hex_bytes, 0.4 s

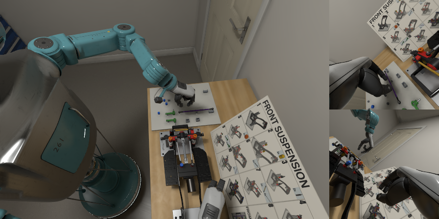R 127 588 79, 36 82 43, 32 -55 78, 12, tips 15 33 124, 21 60 125, 4 60 125. L 55 602 424, 3 100 0, -100 3 -8, 7, tips 15 -31 124, 15 -63 125, 6 -44 74. Base. Camera 732, -5 83 55, 100 6 0

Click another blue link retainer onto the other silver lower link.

800800800800800800E0480080080080080080080080080039872A8EC7D580A7F1EDD800800800800800800800800800800800800
